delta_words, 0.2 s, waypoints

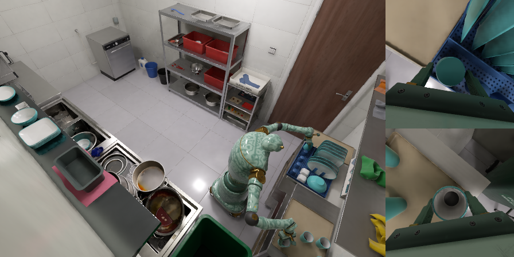R 702 1615 253, 8 93 -37, -97 -1 -24, 70. L 1252 1627 1155, 40 90 -14, -32 0 -95, 76. Base. Camera 2499, 1 76 65, 100 -1 0

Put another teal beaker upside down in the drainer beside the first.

R up 30 away 1 tipaway 0 close 10 L left 5 up 27 near 1 tipnear 1
